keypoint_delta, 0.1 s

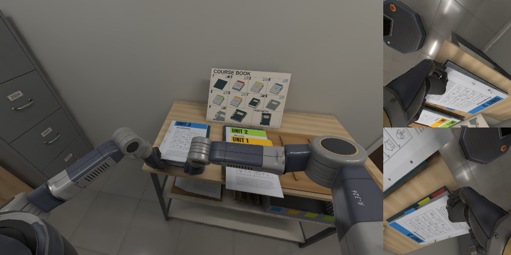R 14 537 414, -16 46 88, 5 89 -46, 0, tips 22 68 102, 21 78 127, 3 76 128, -12 80 121, -27 80 109. L -125 537 440, 49 43 76, 14 -89 42, 0, tips 23 -68 102, 22 -78 126, 5 -77 128, -13 -81 121, -27 -80 110. Base. Camera 594, 0 66 75, 100 0 0

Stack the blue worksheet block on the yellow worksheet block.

R500500500500499500500500500t500497501i500502499m500503499r500504500l500504500 L499500500501499499501499499t500502501i500497500m500496500r500495500l500495500 B500500500
